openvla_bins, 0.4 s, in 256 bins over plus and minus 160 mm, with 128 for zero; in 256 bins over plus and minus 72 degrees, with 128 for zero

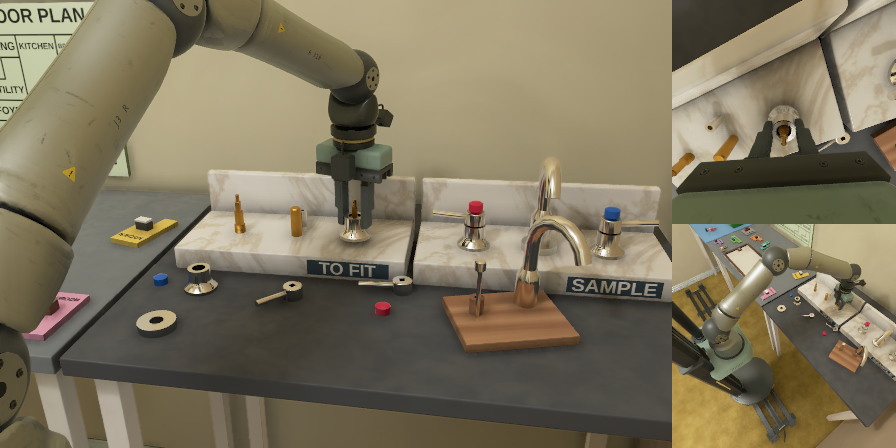R 30 -10 1007, 3 92 39, 87 18 -47, 30. Base. Camera 460, -3 -92 -39

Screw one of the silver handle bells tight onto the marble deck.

128 128 128 130 201 159 0 128 128 128
